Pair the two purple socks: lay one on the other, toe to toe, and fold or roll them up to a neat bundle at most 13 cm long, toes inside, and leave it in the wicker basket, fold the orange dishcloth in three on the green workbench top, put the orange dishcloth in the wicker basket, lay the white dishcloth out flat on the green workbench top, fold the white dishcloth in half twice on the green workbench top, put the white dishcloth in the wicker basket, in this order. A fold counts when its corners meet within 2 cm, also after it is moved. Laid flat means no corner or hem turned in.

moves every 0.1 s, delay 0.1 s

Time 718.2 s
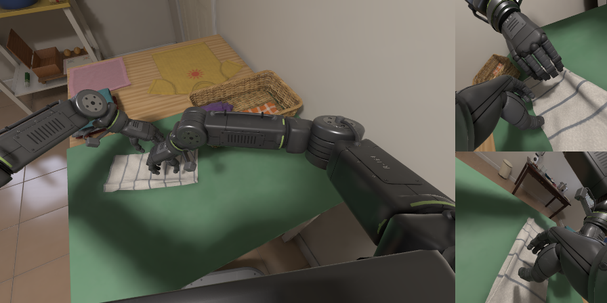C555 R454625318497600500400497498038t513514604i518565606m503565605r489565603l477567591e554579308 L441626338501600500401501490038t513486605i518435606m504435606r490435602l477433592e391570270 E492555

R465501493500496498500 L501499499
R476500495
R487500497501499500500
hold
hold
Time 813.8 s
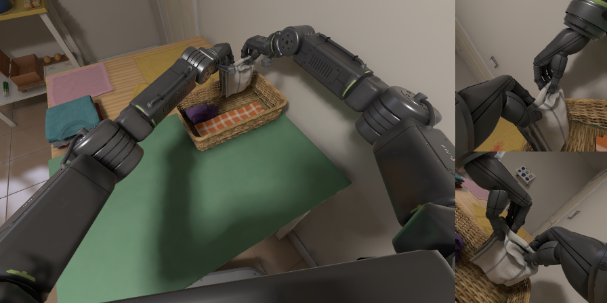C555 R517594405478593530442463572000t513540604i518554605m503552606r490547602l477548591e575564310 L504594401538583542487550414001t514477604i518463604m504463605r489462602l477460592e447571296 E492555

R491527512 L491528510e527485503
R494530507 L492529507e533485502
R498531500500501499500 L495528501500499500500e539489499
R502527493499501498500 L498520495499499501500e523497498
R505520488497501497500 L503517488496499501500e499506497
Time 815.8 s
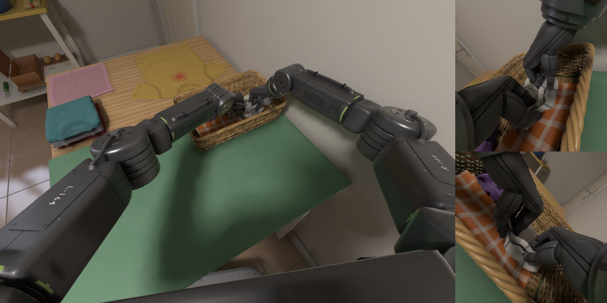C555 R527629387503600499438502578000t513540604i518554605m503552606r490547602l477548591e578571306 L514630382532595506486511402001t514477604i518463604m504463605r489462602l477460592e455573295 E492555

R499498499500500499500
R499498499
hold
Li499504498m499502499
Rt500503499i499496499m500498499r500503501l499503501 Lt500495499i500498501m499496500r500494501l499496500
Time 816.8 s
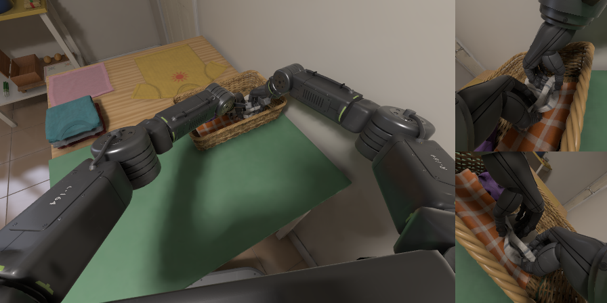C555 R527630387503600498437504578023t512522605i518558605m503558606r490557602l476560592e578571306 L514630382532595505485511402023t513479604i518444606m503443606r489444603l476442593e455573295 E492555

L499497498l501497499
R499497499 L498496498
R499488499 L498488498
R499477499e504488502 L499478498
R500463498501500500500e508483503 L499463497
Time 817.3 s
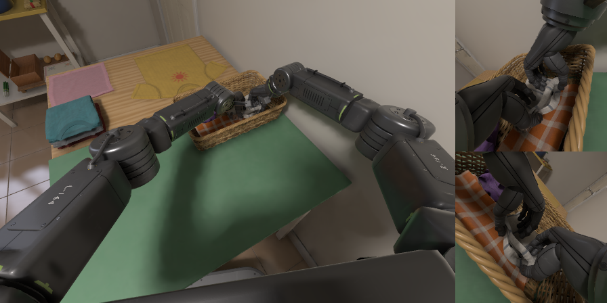C555 R527628387503600498437504578027t513519604i518559605m503559606r490559602l476561592e578571306 L514628382532594505485511402027t513481604i518441606m503441606r490440602l477439592e455573295 E492555

R500451497e511478502 L499451496501500500500
R497442492502500501500e515476500 L494441492502500500500
R493440487503500502500 L488440486503500500500
R487450480503499503500 L475450474503501503500e448479501
R482465474503498504500 L462465464502501505500e440484495
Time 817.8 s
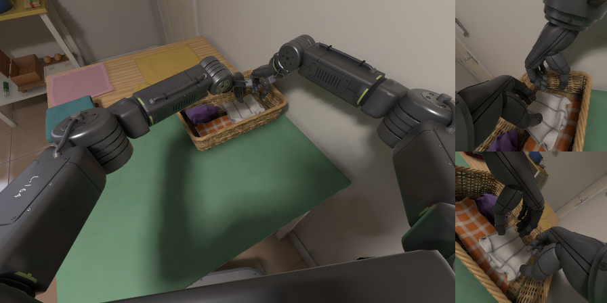C555 R526607385502600501437500578027t513519604i518559605m503559606r490559602l476561592e584562306 L512607380532594508486513402027t513481604i518441606m503441606r490440602l477439592e444565298 E492555

R477478469503497504500 L453478456502501507500e435489488
R474485466503497504500 L448486453501500507500e437491483
R473489464503497503500 L447490452501500507500
R474490463502497503500 L447491452500500508500
R474490464502497503500 L448491452500500508500
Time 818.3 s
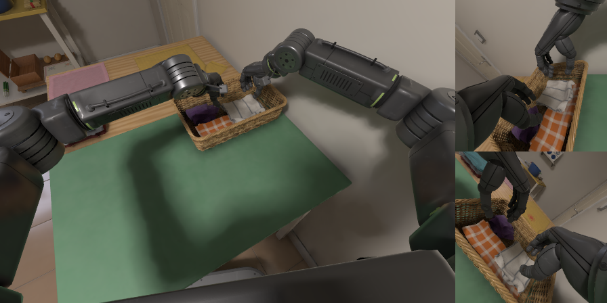C555 R517598372497600506434493575027t513519604i518559605m503559606r490559602l476561592e591560304 L492598363523597512484515402027t513481604i518441606m503441606r490440602l477439592e417560293 E492555

R475491466502497504500 L450491454500501508500
R477492468502498503500 L454492458500501507500
R479493471502498503500 L459493462500501506500e463490471
R482493475502498502500 L464494467499500505500e468489473
R485494479501498502500 L470495472499500505500
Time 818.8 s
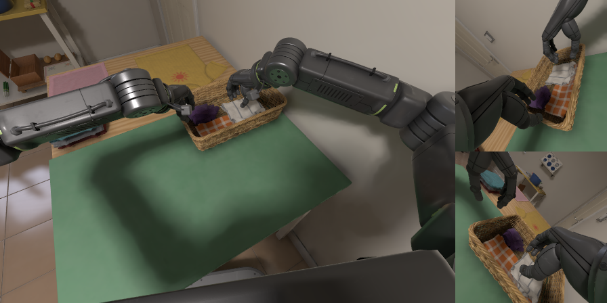C555 R507595359492599509432488573027t513519604i518559605m503559606r490559602l476561592e592561303 L472594345513598513482515403027t513481604i518441606m503441606r490440602l477439592e397557281 E492555

R490496486 L480497481
R495498493500499501500
hold
hold
hold
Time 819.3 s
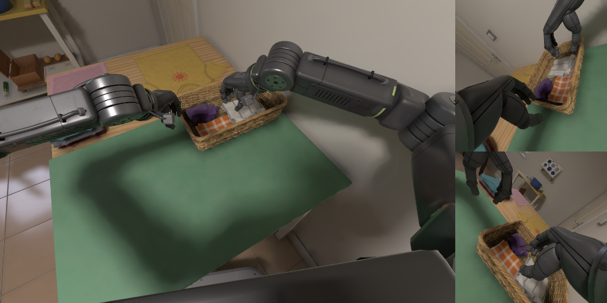C555 R503594355491599510431486571027t513519604i518559605m503559606r490559602l476561592e592561303 L466593339510599512482514403027t513481604i518441606m503441606r490440602l477439592e390554275 E492555

hold
R500499498
L500500499
L501500500
hold
L501500500
hold
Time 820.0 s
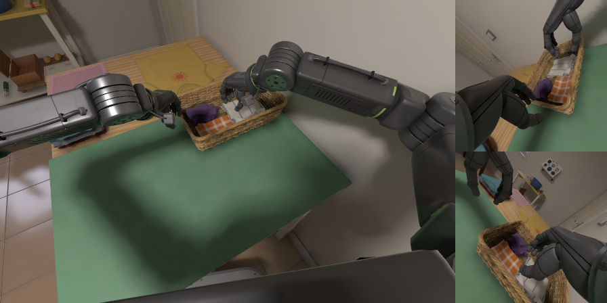C555 R503594355491599510431486571027t513519604i518559605m503559606r490559602l476561592e592561303 L466593340510599512482514403027t513481604i518441606m503441606r490440602l477439592e391554275 E492555

hold
hold
hold
hold
hold
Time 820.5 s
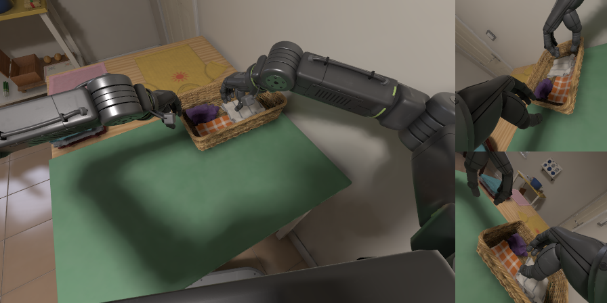C555 R503594355491599510431486571027t513519604i518559605m503559606r490559602l476561592e592561303 L466594340510599512482514403027t513481604i518441606m503441606r490440602l477439592e391555275 E492555

hold
hold
hold
hold
hold
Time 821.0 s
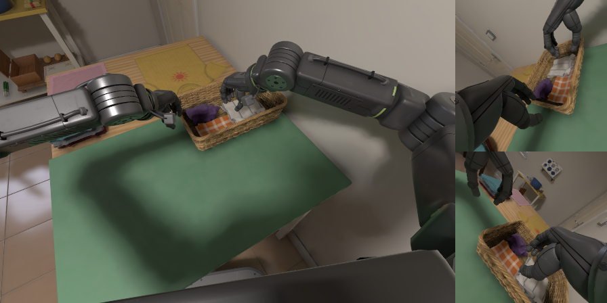C555 R503594355491599510431486571027t513519604i518559605m503559606r490559602l476561592e592561303 L466594340510599512482514403027t513481604i518441606m503441606r490440602l477439592e391555275 E492555

done
